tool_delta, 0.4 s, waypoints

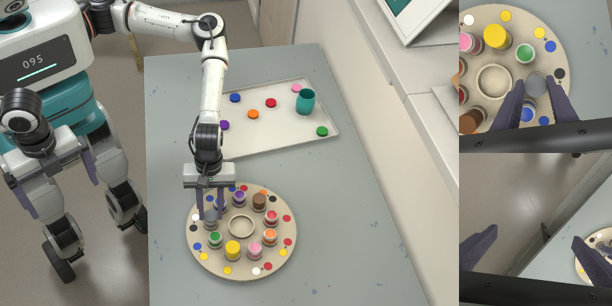R -352 810 539, 0 100 0, 79 0 62, 128. L -44 1047 637, 1 98 -21, -100 0 -3, 38. Camera 1123, 0 78 63, 100 -1 0

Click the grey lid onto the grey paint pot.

R500500500500500500500 L499500508500500500515
